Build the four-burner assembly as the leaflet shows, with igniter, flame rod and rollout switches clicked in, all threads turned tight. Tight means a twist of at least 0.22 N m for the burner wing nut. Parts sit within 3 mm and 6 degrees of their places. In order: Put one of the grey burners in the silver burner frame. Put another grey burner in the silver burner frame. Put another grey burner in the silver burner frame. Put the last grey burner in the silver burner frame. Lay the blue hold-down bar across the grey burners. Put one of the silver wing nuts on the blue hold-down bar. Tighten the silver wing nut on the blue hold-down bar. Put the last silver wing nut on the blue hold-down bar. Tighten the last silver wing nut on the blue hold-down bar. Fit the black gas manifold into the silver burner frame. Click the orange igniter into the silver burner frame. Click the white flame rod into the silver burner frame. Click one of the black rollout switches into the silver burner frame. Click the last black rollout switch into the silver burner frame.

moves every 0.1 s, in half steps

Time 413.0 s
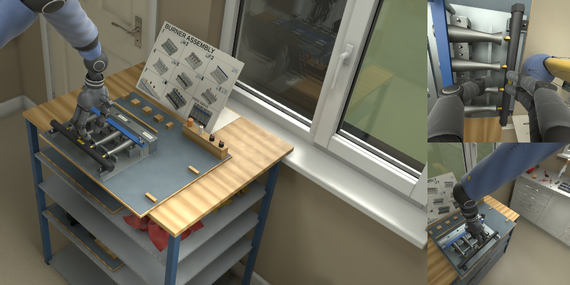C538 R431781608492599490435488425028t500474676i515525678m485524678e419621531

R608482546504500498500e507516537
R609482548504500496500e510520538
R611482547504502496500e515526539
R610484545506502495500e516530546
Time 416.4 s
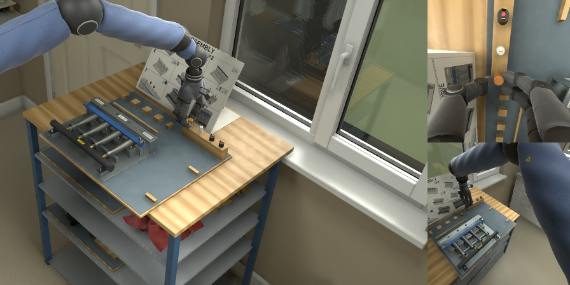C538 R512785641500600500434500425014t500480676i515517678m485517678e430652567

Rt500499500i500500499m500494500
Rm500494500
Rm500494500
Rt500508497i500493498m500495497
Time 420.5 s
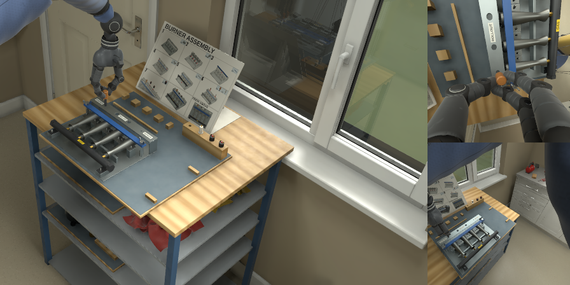C538 R433773655493599488420487441000t500487674i515518678m485495671e416630568

R498504496
hold
hold
Rt500530484i500461478m500487492
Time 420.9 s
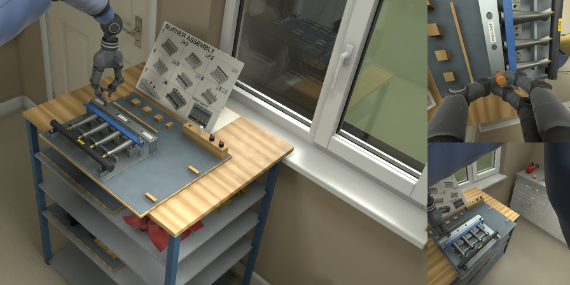C538 R433774655493599488420487441000t500487674i515518678m485495671e416631568

hold
R498500496
R498514496
R498528496
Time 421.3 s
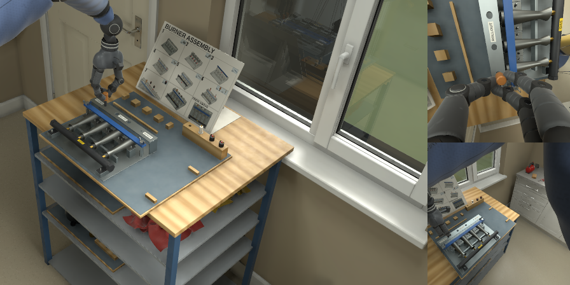C538 R433776655493599488420487441000t500487675i515518678m485495671e416632568

R499534498i500460477
R499530498
R499524498
R498520496
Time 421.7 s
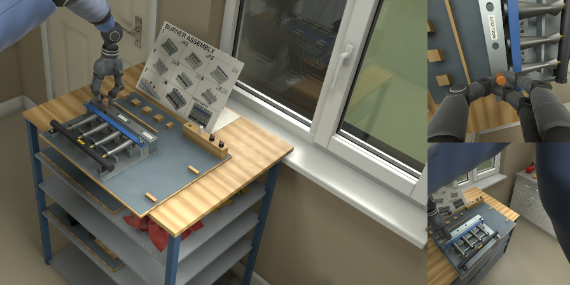C538 R433782655493599488420487441000t500487674i515518678m485495671e418635570

R498524496
R500530496t500533479i500465483m500486492
R500532496
R499528494
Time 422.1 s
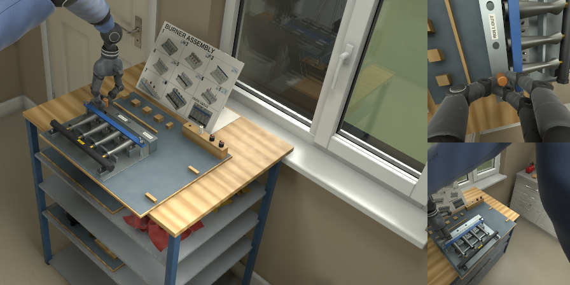C538 R433783656493599488420488441000t500489673i515520677m485495671e418636572

R497514495e502508504
R497500495
R497492495
R496486493
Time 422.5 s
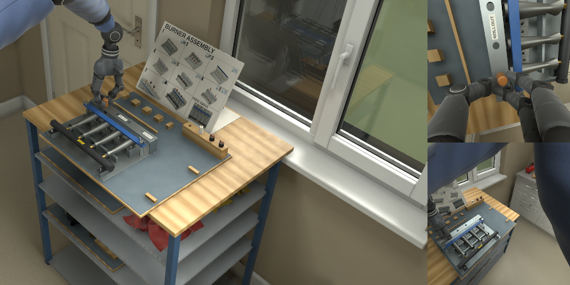C538 R434782656493599487420487441000t500489673i515520678m485495671e417635571

R497486495
hold
hold
R497492495t500517491i500481493m500493496
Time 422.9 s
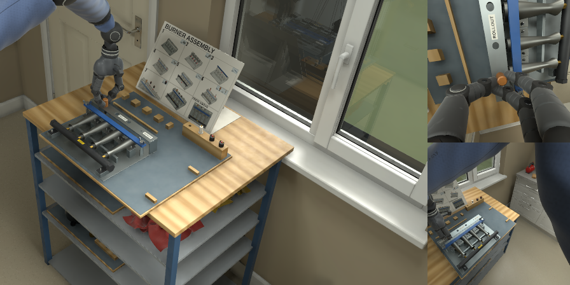C538 R433782655493599488421487441000t500488674i515519678m485495671e417635570

R498496496t500501500i500500501m500500501
Rt500499500i500502500m500502500
Rt500498500i500503500m500503500
Rt500498499i500503499m500504500
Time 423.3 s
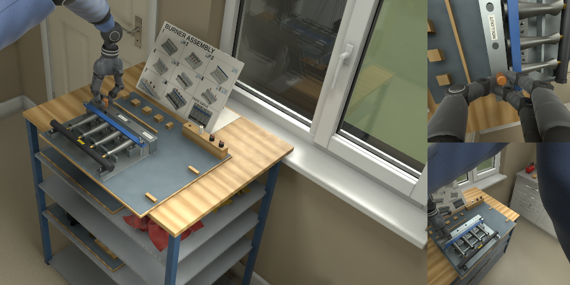C538 R433782655493599488421487441001t500485675i515522679m485496671e418635570

R498498496t500492500i500507499m500515503
R498494496t500496501i500502499m500517504
R496476497t500495502m500518505
R496456497t500497502i500496500m500513504
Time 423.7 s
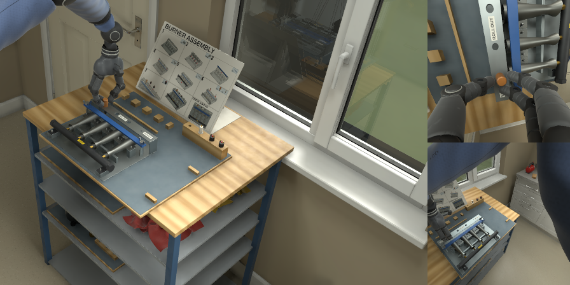C538 R434780655493599488420487441017t500480675i515526678m485513675e417634569

R501450497
R506454495t500498501m500505502
R525470492502498499500
R547484487502496499500t500499500
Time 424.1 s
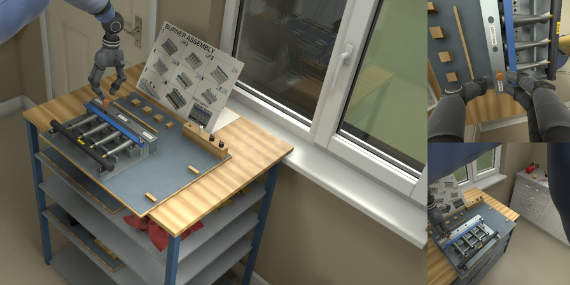C538 R436772654493599489421488440022t500477677i515522678m485521678e415629566

R577496479502494499500
R603500473504492498500
R618500468505492497500
R622498466507492496500
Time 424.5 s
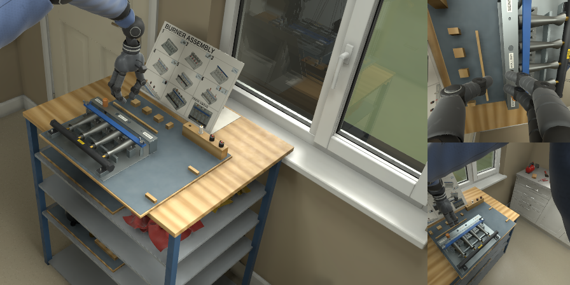C538 R453772650494599490423489437023t500477677i515522678m485521678e418632564

R622498468506492495500
R622500468504492496500
R625500468504492496500
R625500468506492495500
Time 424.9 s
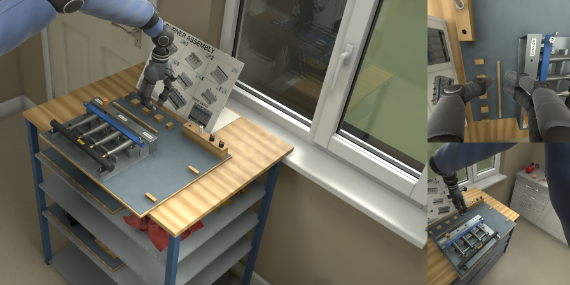C538 R483773643496600494428493431023t500477677i515522678m485521678e422636562

R626500466506492495500
R622500466504492496500
R614500469504492496500
R605500472504492496500
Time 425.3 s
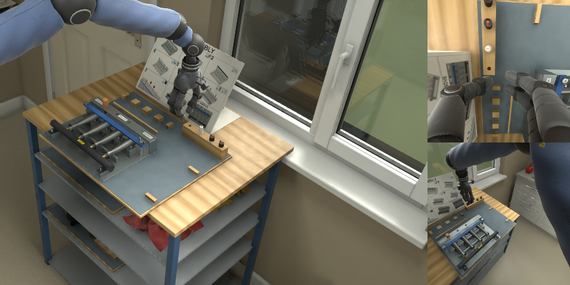C538 R510774636498600498432497427023t500477677i515522678m485521678e427645564

R580498477504494496500
R549498486504496496500
R523494493
R504494496
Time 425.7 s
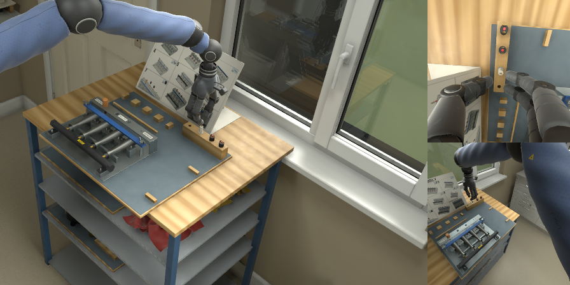C538 R523774633500600500434500425023t500477677i515522678m485521678e430650565

hold
hold
hold
R496514496
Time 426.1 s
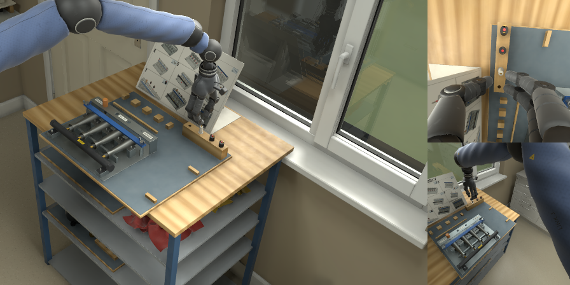C538 R523774633500600500434500425023t500477677i515522678m485521678e430650565

R492530493
R492536493
R493532495500500500500t500504500i500496500m500496500
R494528496t500505500i500495500m500495500
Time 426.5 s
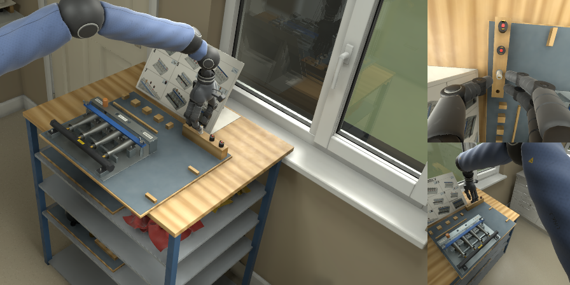C538 R522781632500600500434500425021t500477676i515521678m485521678e431653564

R496524497t500505500i500495500m500495500
R496512497500500500500t500505500i500495500m500495500
R496502497t500505500i500495500m500495500
Rt500505500i500495500m500495500
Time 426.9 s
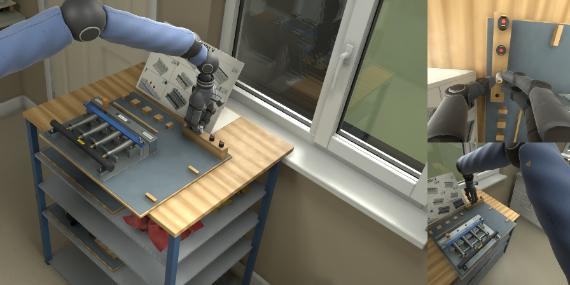C538 R522785632500600500434500425008t500484677i515515678m485515678e432655565

Rt500505500i500495500m500494500
Rt500499500i500500499m500494500
Rt500501499i500498499m500499499
Rt500516493i500487495m500490495
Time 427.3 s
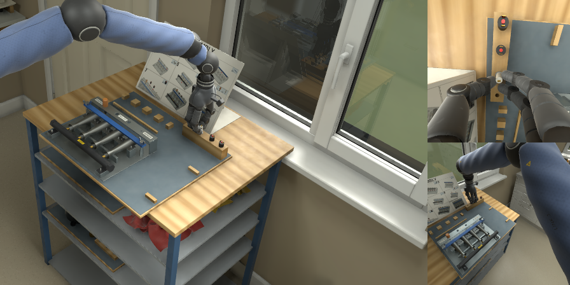C538 R522785632500600500434500425004t500485677i515514679m485509678e432655565

Rt500530484i500475489m500480489
Rt500537476i500467483m500473485
Rt500534477i500466482m500480488
Rt500534478i500465482m500482489
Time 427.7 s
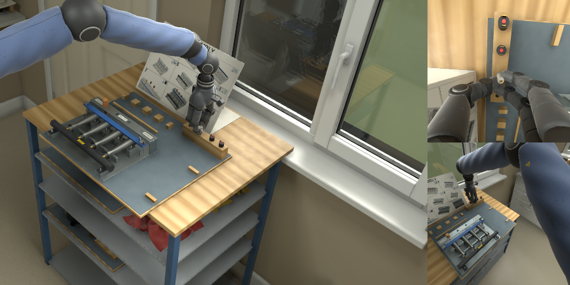C538 R522785632500600500434500425000t500491675i515514678m485499673e432655565

hold
R496492496
R496480497i500465481
R496466497
R496442497
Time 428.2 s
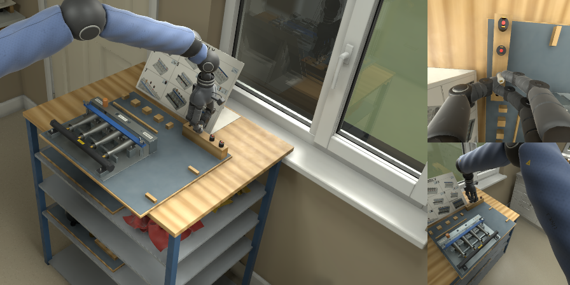C538 R522783632500600500434500425000t500491675i515514678m485499673e431653565

R494432496
R484442495500502500500
R465462493498504501500
R435478486496508502500
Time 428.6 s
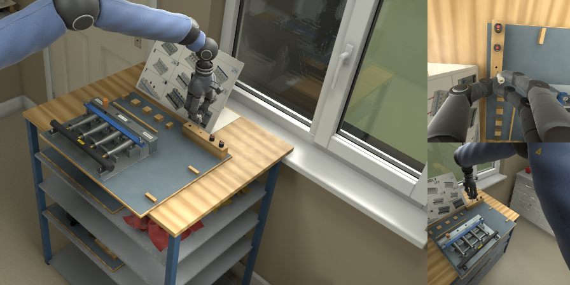C538 R519772632500600500433500426000t500491675i515514678m485499673e428646562

R402484478492512502500
R383486472492516502500
R372484473492516502500
R369486472490516503500
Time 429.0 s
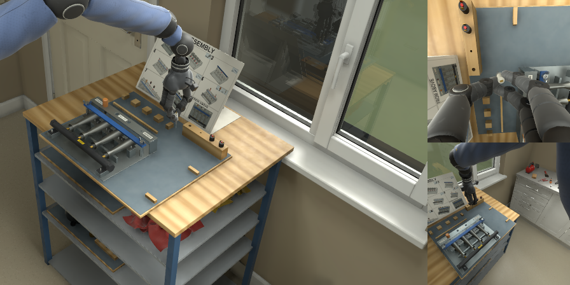C538 R496769627499600495426496433000t500491675i515514678m485499673e424633552

R375486473490516503500t500532479
R393490478491516504500
R414494480493512504500
R445502488495508503500
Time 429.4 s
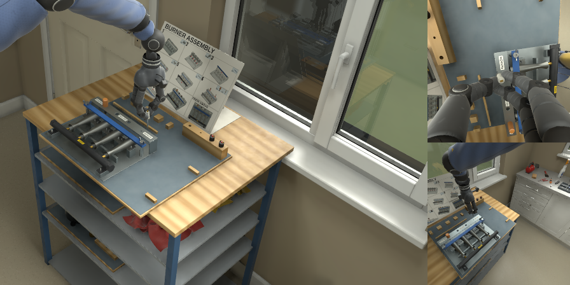C538 R473768623498599490419492441000t500491674i515514678m485499673e420626545

R472506494
R489506496
R496500497499500503500t500532480i500464480
hold
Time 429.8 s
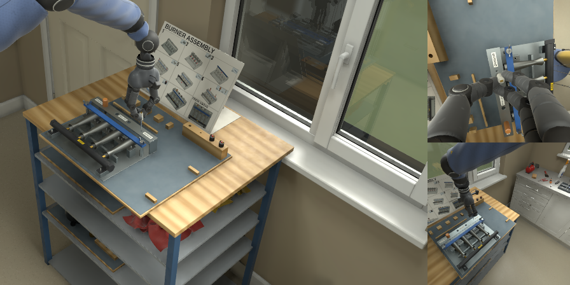C538 R469769622497599488418491443000t500491674i515514678m485499673e420626545

hold
hold
hold
hold
R502502499501506502500
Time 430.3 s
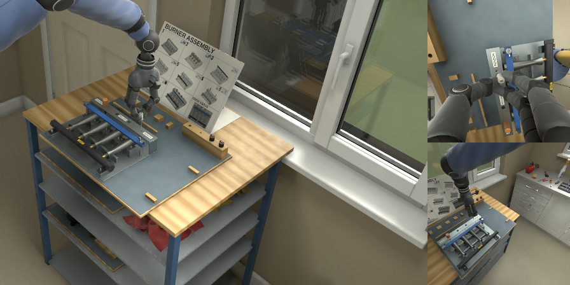C538 R469769622496599488418490443000t500491674i515514678m485499673e420626545

R504506500502512504500
R503508501499510503500
R499508498501506502500
R497508499500502500500
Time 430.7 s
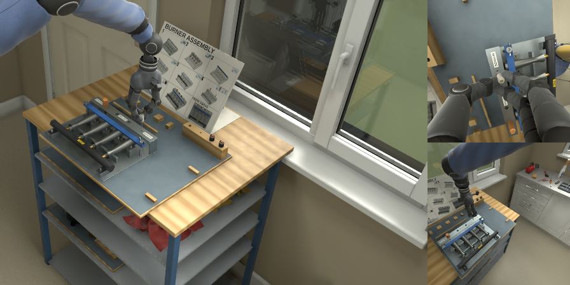C538 R470771623493599489415488449000t500491674i515514678m485499673e423629545

R498506496
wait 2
Rt500531481i500463479
hold
R496500497
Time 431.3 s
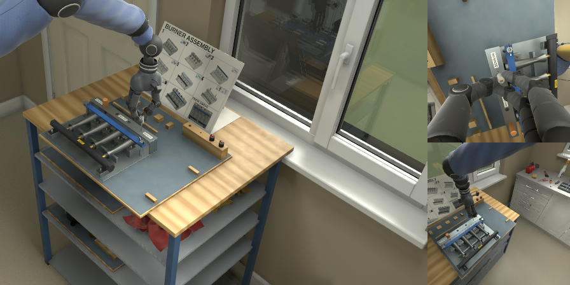C538 R470772622493599488415488449000t500491675i515514678m485499673e423630546

R497514499
R499530498
R499538498
R499536498e516528514
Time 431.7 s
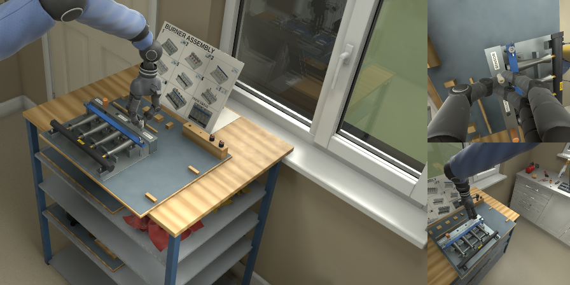C538 R470778623493599488415488449000t500491675i515514678m485499673e425634547

R496528497e513524513
R496520497e513522512
R498522496e514526511
R500528496e514528511
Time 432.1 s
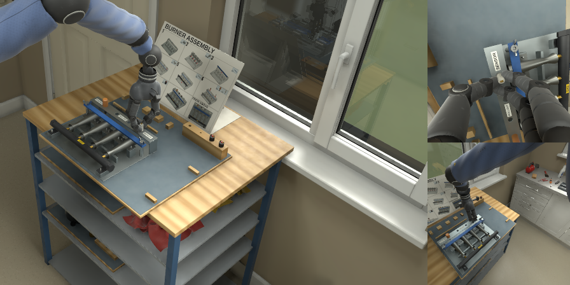C538 R470782623494599488415489449000t500491674i515514678m485499673e427635548

R500528496t500533478i500466483
hold
R498512496
R497498495
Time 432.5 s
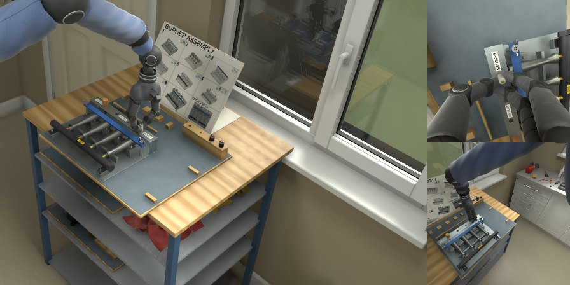C538 R470782623494599488415488449000t500493673i515516678m485499673e426636549

R497492495
R497488495
R497486495
hold
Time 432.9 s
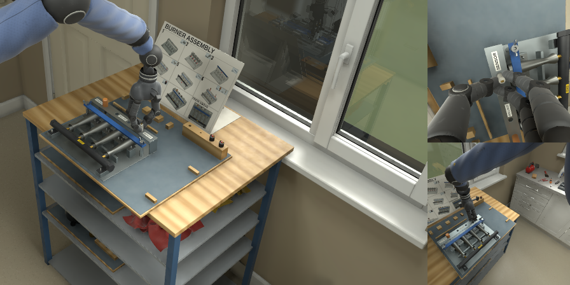C538 R470782623493599488415488448000t500492674i515515679m485499673e426635548

hold
R498492496t500526485i500473488m500486493
R498496496t500509496i500491497m500495498
Rt500499500i500501500m500501500
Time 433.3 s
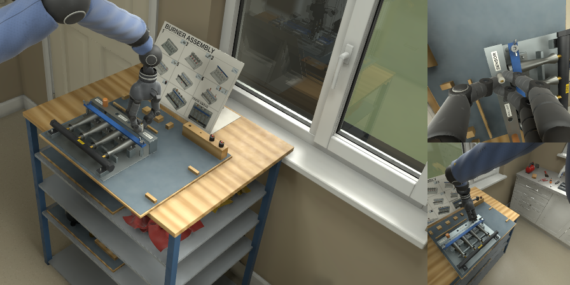C538 R470782623493599488415488448000t500491674i515516679m485499673e426635547

Rt500498500i500502500m500502500
Rt500498500i500503500m500503500
Rt500497499i500504499m500504500
R498494496t500497500i500502499m500509502
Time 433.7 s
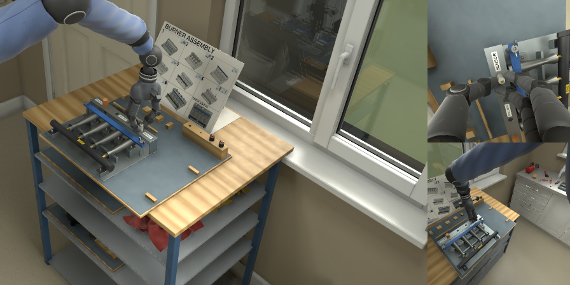C538 R470782622493599488415488448001t500487674i515519679m485502673e426635547

R498476496t500489501i500507499m500518503
R496456497t500490502i500504500m500517504
R499446498t500491502m500513503
R504450498m500507502
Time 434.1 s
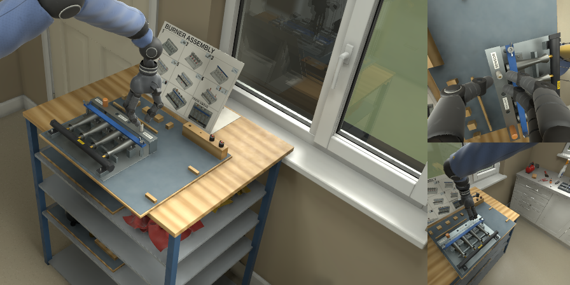C538 R471773622494599489415489449023t500477676i515524678m485520677e424631546

R524466499502496499500m500504501
R548480498504492500500
R580494498504488500500t500499500
R606502501505486497500
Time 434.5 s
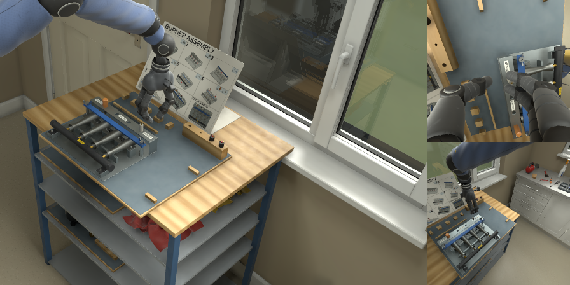C538 R484770623494599491419490443025t500475677i515524678m485523678e423631548

R621506500507484496500
R627506499509482496500
R629504498509482496500
R627504499508484494500
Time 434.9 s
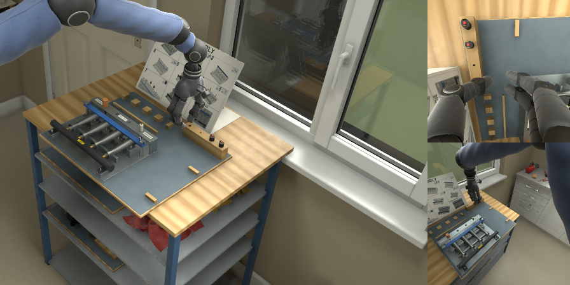C538 R512772623496600495426494433026t500475677i515524678m485523678e427640556

R618506499508484494500
R609506499508484494500
R583502496506488495500
R555500497504492496500
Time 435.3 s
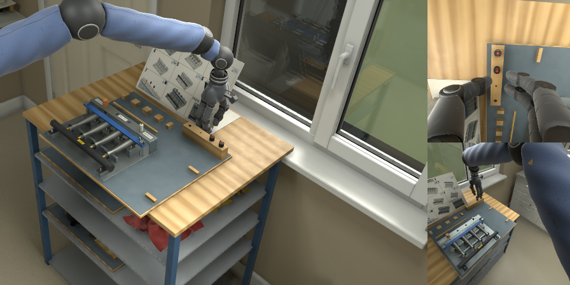C538 R533774623499600499433498425026t500475677i515524678m485523678e432653563

R524496499
hold
hold
R496498497
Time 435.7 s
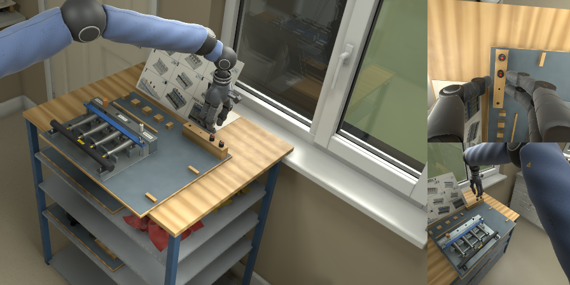C538 R535774623500600500434500425026t500475677i515524678m485523678e433655564

hold
hold
hold
hold
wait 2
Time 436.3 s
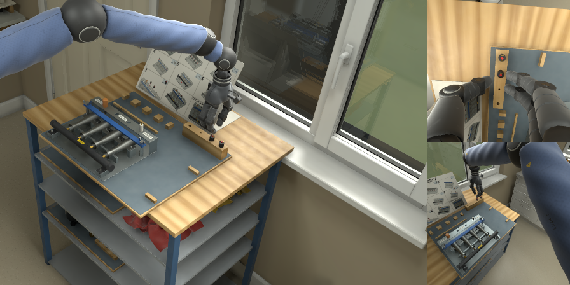C538 R535774623500600500434500425026t500475677i515524678m485523678e433655564

hold
R495496498
hold
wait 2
R496512497
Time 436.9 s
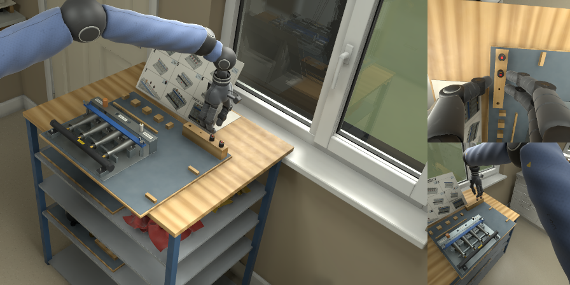C538 R535774623500600500434500425026t500475677i515524678m485523678e433655563

R494530496
R496538496
R498532496502498499500t500503500i500497500m500498500
R496526497t500503499i500497499
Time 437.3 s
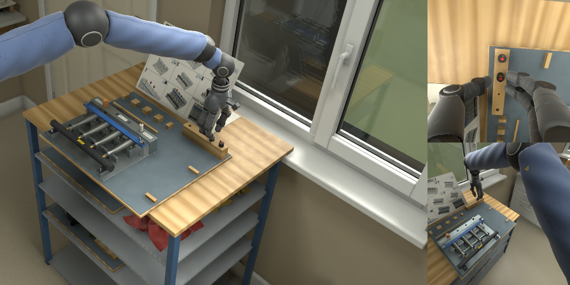C538 R534782623500600500435500424025t500476676i515523678m485523678e434658563

R496520496t500502500i500497500m500498500
R496510497t500502499i500497499m500498499
Rt500499500i500501500m500501500
Rt500502499i500498499m500498499
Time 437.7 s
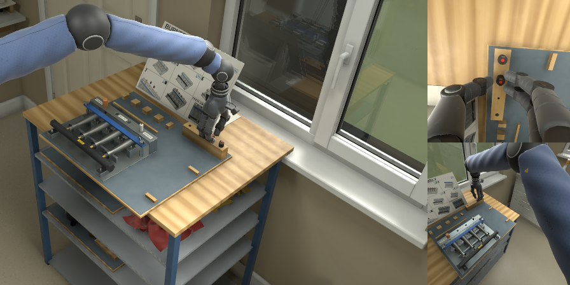C538 R534785623500600500435500424020t500478676i515520678m485521678e435660563

R496496497t500502501i500497501m500498501
Rt500503501m500496501
Rt500503501i500496501
Rt500505500i500494500m500495500
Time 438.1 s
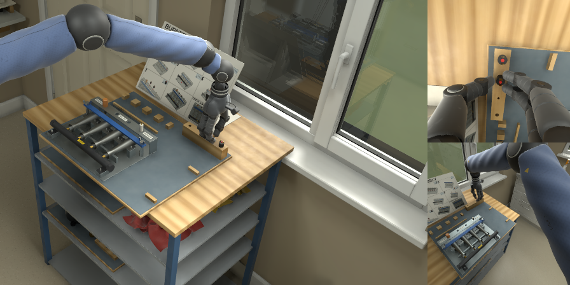C538 R534786623500600500435500424013t500481677i515517679m485517678e435660563

Rt500505500i500494500m500494500
Rt500505500i500494500m500494500
Rt500499500i500499499m500494500
Rt500503499i500496498m500498499
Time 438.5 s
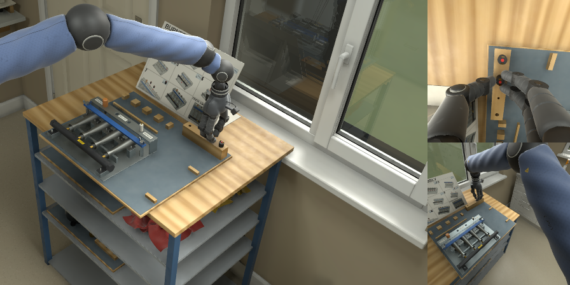C538 R534785623500600500435500424008t500483677i515514679m485513679e435660563

R496496497t500507497i500494497m500496498
Rt500509497
Ri500494498m500496498
Ri500493498
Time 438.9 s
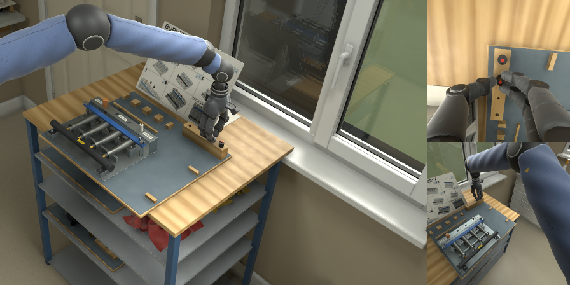C538 R534785623500600500435500424006t500484677i515513679m485513678e435660563

hold
Rm500496498
hold
R496494497t500507497m500495498
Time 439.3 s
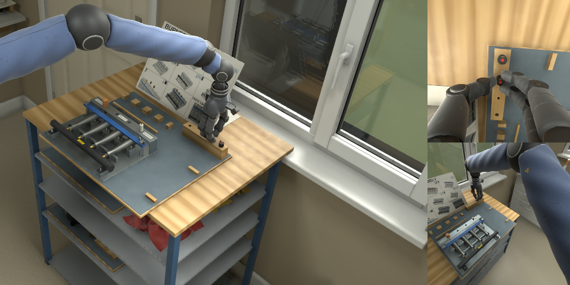C538 R534785623500600500435500424006t500484677i515513679m485512678e435660563

R496486497t500508497i500492497
R495478498
R487470500
R474466502
